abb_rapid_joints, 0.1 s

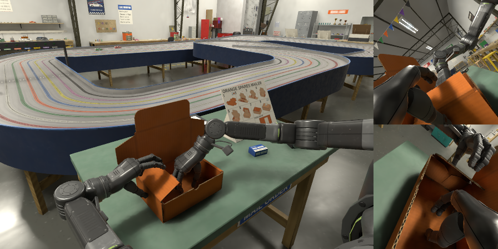R joints 63 24 -67 75 85 -59 -39, 531 -28 19, 2 4 -100, 21 98 4, 36, tips 15 21 124, 24 72 126, 6 72 125, -10 40 66, -22 39 60. L joints 47 13 -7 50 104 -94 -87, 543 96 102, -2 -80 -61, 1 61 -80, 87, tips 15 7 124, 23 -94 125, 6 -95 125, -10 -40 66, -21 -39 60. Torso joints 277. Base. Camera 64 376 534, 69 -59 -42, -65 -76 1
T_ROB_R: MoveAbsJ [62.8,24.5,-66.7,75.4,84.7,-59.2,-39.3], vmax, fine, tool0;
T_ROB_R: g_MoveTo 35.7;
T_ROB_R: Set_thumb [15.5,21.1,124.2];
T_ROB_R: Set_index [23.9,71.6,125.7];
T_ROB_R: Set_middle [6.0,72.0,125.1];
T_ROB_R: Set_ring [-10.1,40.3,66.2];
T_ROB_R: Set_little [-21.6,39.2,59.5];
T_ROB_L: MoveAbsJ [46.8,12.8,-7.0,49.9,104.1,-94.3,-86.6], vmax, fine, tool0;
T_ROB_L: g_MoveTo 86.8;
T_ROB_L: Set_thumb [14.7,7.3,124.4];
T_ROB_L: Set_index [23.2,-93.6,125.1];
T_ROB_L: Set_middle [6.4,-95.3,124.9];
T_ROB_L: Set_ring [-9.9,-40.3,66.1];
T_ROB_L: Set_little [-21.5,-39.3,59.5];
Set_torso [277.3];
Set_base [0.0,0.0,0.0];

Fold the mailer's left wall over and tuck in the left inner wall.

T_ROB_R: MoveAbsJ [61.4,24.5,-66.6,74.6,85.2,-58.1,-41.0], vmax, fine, tool0;
T_ROB_R: g_MoveTo 34.3;
T_ROB_R: Set_thumb [14.8,22.3,124.8];
T_ROB_R: Set_index [23.8,71.2,125.7];
T_ROB_R: Set_middle [6.8,72.1,125.8];
T_ROB_R: Set_ring [-10.1,40.4,66.8];
T_ROB_R: Set_little [-21.5,38.9,59.7];
T_ROB_L: MoveAbsJ [46.9,12.8,-7.5,50.0,103.5,-94.0,-86.4], vmax, fine, tool0;
T_ROB_L: g_MoveTo 76.3;
T_ROB_L: Set_thumb [14.9,7.6,123.8];
T_ROB_L: Set_index [23.2,-80.6,125.1];
T_ROB_L: Set_middle [6.4,-82.4,124.9];
T_ROB_L: Set_ring [-9.9,-40.3,65.6];
T_ROB_L: Set_little [-20.8,-39.3,58.9];
